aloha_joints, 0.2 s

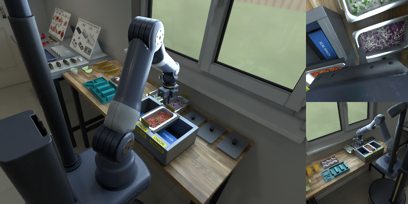R joints -19 37 88 -1 55 -71, 491 146 951, 0 -1 -100, 100 0 0, 13. Torso joints 531. Base. Camera -154 -382 1565, 58 57 -59, 73 -68 6
[-0.328, 0.653, 1.533, -0.009, 0.958, -1.237, 0.12, 0.531, 0.000, 0.000, 0.000]

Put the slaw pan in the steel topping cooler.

[-0.329, 0.673, 1.543, -0.009, 0.927, -1.236, 0.12, 0.531, 0.000, 0.000, 0.000]
